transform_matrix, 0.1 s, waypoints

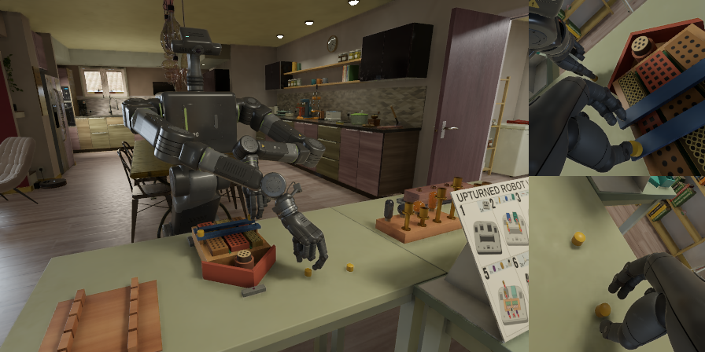R 610 96 42, 1 -1 -100, 91 41 0, 35, tips 15 22 125, 24 72 125, 7 72 125, -10 40 66, -21 39 60. L 377 48 107, -1 0 -100, -99 10 1, 29, tips 14 -25 124, 24 -69 125, 6 -69 126, -10 -40 66, -21 -40 59. Base. Camera 1147 -336 462, -84 47 -26, 49 87 -1
right matrix: -0.406 0.914 0.007 0.610 0.914 0.406 -0.005 0.096 -0.008 0.004 -1.000 0.042; gripper: 0.035; thumb: 0.015 0.022 0.125; index: 0.024 0.072 0.125; middle: 0.007 0.072 0.125; ring: -0.010 0.040 0.066; little: -0.021 0.039 0.060
left matrix: -0.101 -0.995 -0.014 0.377 -0.995 0.101 -0.004 0.048 0.006 0.014 -1.000 0.107; gripper: 0.029; thumb: 0.014 -0.025 0.124; index: 0.024 -0.069 0.125; middle: 0.006 -0.069 0.126; ring: -0.010 -0.040 0.066; little: -0.021 -0.040 0.059
base: 0.000 0.000 0.000

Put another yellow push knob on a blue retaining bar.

right matrix: -0.406 0.914 0.005 0.612 0.914 0.406 -0.005 0.096 -0.007 0.003 -1.000 0.041; index: 0.024 0.072 0.126; ring: -0.010 0.040 0.064; little: -0.021 0.039 0.059
left matrix: -0.096 -0.995 -0.003 0.373 -0.995 0.096 -0.002 0.050 0.002 0.003 -1.000 0.112; gripper: 0.027; thumb: 0.019 -0.027 0.126
